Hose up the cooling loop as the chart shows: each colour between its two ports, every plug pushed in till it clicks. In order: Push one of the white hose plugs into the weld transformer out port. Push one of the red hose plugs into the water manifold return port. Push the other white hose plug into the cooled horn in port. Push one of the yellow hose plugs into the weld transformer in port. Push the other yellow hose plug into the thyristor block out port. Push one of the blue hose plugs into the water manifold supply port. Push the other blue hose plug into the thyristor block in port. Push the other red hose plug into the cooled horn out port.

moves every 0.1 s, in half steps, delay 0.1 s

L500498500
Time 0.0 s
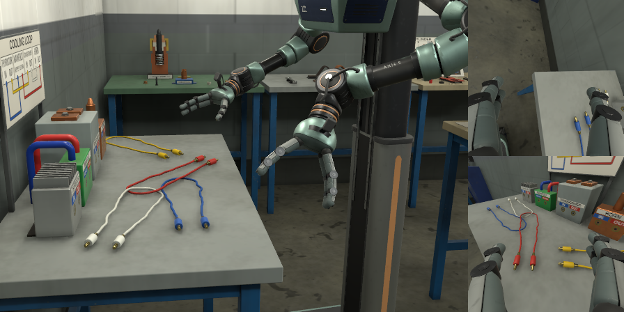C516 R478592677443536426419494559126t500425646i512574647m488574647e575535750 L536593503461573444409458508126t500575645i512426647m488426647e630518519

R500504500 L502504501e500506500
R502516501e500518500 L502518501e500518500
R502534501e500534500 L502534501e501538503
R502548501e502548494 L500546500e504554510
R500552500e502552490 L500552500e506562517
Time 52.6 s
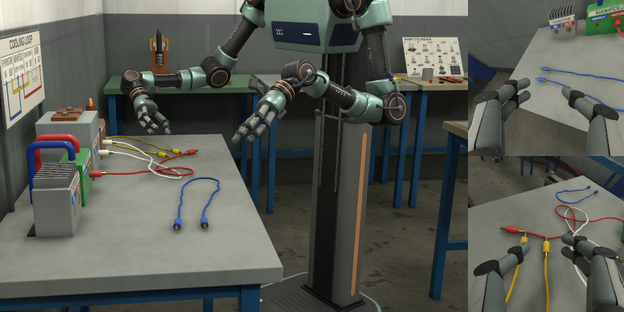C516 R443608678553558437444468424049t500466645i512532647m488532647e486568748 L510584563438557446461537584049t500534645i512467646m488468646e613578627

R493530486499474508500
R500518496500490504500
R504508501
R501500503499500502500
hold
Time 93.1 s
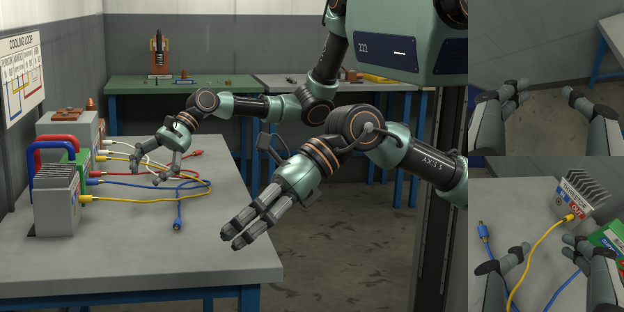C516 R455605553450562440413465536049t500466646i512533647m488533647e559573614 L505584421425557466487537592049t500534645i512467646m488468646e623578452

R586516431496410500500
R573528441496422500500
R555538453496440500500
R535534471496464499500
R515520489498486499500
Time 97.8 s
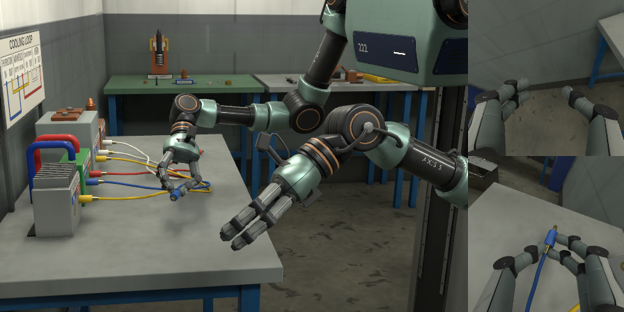C516 R474608534501560420410465473007t500492644i512523647m488508643e551575601 L505584421425557466487537592049t500534645i512467646m488468646e623578452

B505487544
B507483558
B508481564
B508481564
B506484557
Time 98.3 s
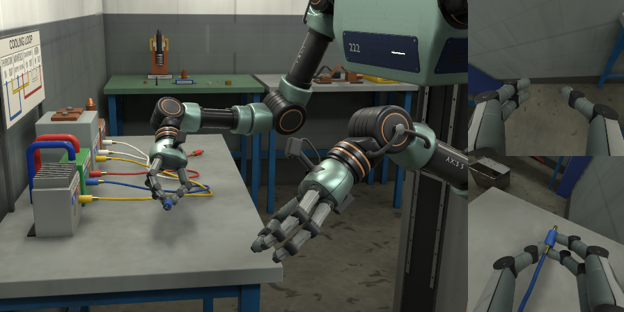C516 R471608518513560421416465459007t500492644i512523647m488508643e535575596 L519584412431557455473537589049t500534645i512467646m488468646e630578461

B505488543
B503493527
hold
hold
hold
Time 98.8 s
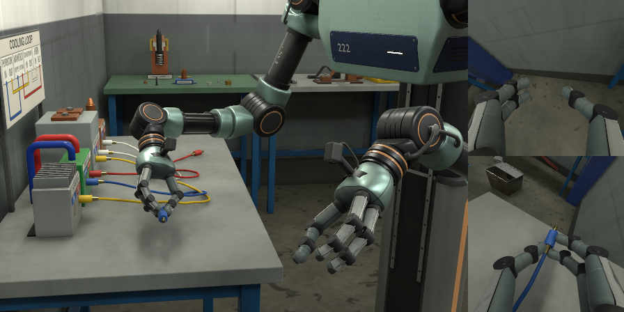C516 R470608504524560424422465448007t500492644i512523647m488508643e523575591 L532584405438557446461537584049t500534645i512467646m488468646e636578469

hold
hold
hold
hold
hold
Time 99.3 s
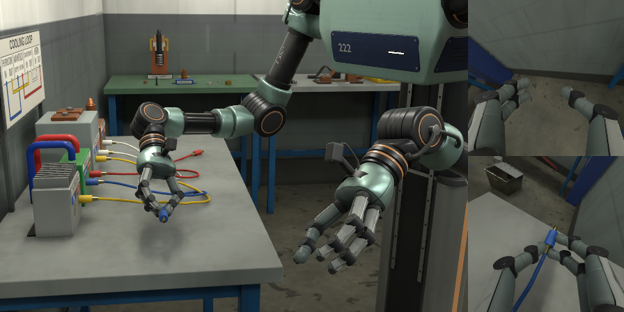C516 R470608504524560424422465448007t500492644i512523647m488508643e524575591 L532584405438557446461537584049t500534645i512467646m488468646e636578469

R499498504500508500500
R492498510500520500500
R480498522502542501500
R470496531502564501500
R464496537503582499500
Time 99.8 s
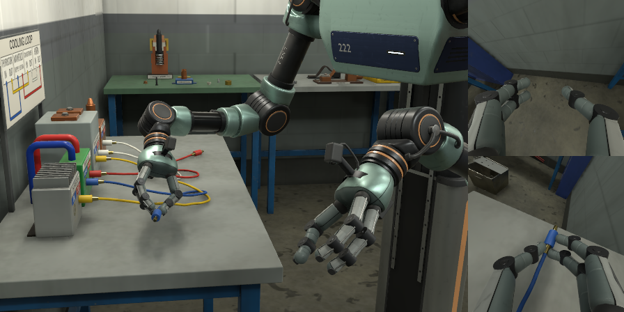C516 R466608507507561421413466465007t500492644i512523647m488508643e527575595 L532584405438557446461537584049t500534645i512467646m488468646e636578469

R459496538503586499500
R459496533502584501500
R460496531502582501500
R460496529502578501500
R461498528503574499500
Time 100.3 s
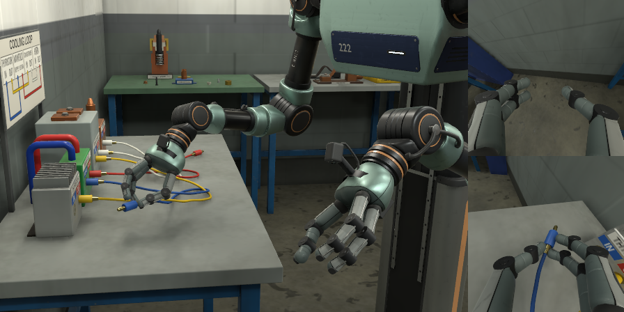C516 R454607516453563438411466532007t500492644i512523647m488508643e542577602 L532584405438557446461537584049t500534645i512467646m488468646e636578469

R457502526503576499500
R451506526503576499500
R447518520501564498500
R446528511501546498500
R459528505503526499500
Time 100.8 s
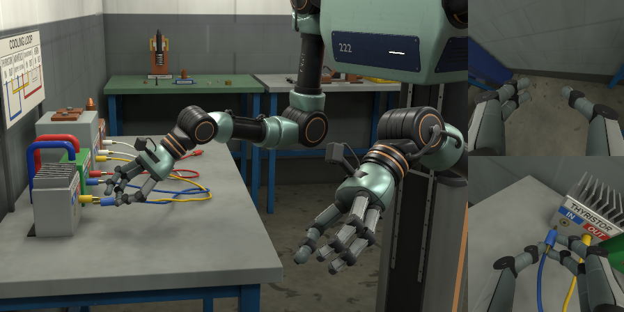C516 R441610523428564475444467576007t500492644i512523647m488509643e549581584 L532584405438557446461537584049t500534645i512467646m488468646e635578469

R477518504
R492506503500504500500
R499500502500502500500
hold
hold
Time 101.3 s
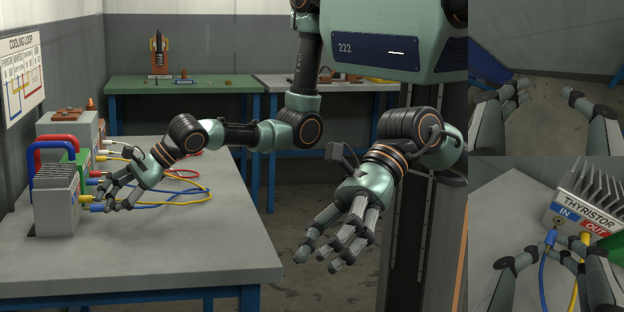C516 R436613524426565481451467581007t500492644i512523647m488509643e545581579 L532584405438557446461537584049t500534645i512467646m488468646e636578469

R497500501
R493502502499502502500
R489500500
R487498499
R486498499
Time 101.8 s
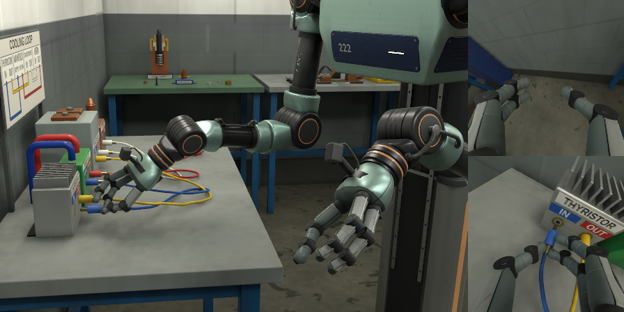C516 R434614523425564482452467581007t500492644i512523647m488509643e544581578 L532584405438557446461537584049t500534645i512467646m488468646e636578469

R485500500
R485498500
R486496499
R484496498
R477496497
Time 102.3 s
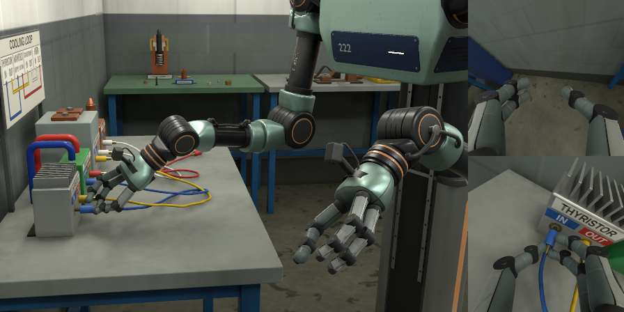C516 R431614523426564482452467581007t500492644i512523647m488508643e540580578 L532584405438557446461537584049t500534645i512467646m488468646e636578469

R472494495
R469494496
R467490496
R466492493
R473492493
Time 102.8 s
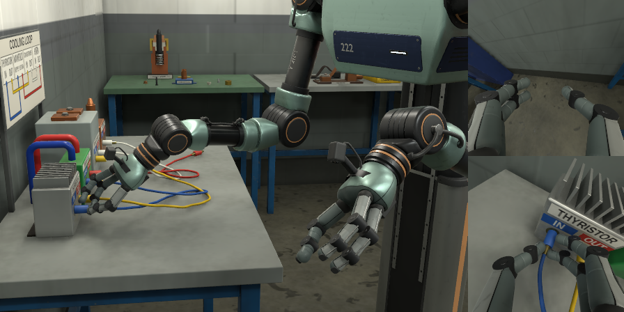C516 R427614523426565483452467581007t500491644i512523647m488507642e536579577 L533583405438557446461537584049t500534645i512467646m488468646e636578469

R476492495
R485494494
R497494497
R505496498
R509496499
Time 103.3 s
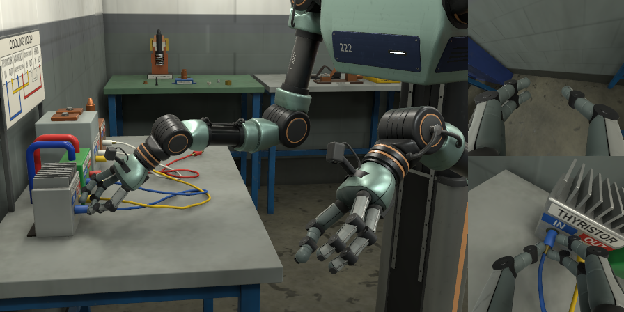C516 R428614523426565482452467581007t500491644i512523647m488508642e537580577 L532584405438557446461537584049t500534645i512467646m488468646e635578469

R509496499
hold
hold
R504498500t500481501m500517504
Rt500469501i500509500m500530504
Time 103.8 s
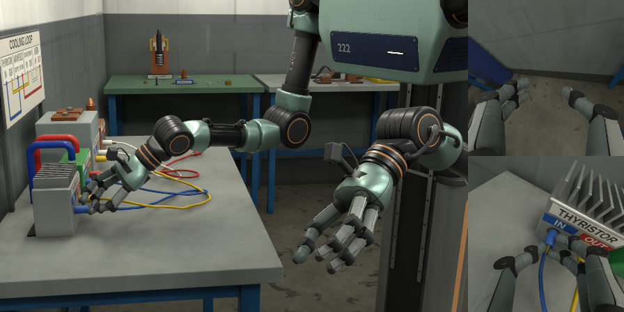C516 R428614523425564482452467581007t500492644i512523647m488508643e538580577 L532584405438557446461537584049t500534645i512467646m488468646e636578469

R503498499t500465500m500535504
R500496500t500484500m500526502
R509490504t500499500m500504500
R523476507t500506501m500495500
R543456511504496500500m500493500
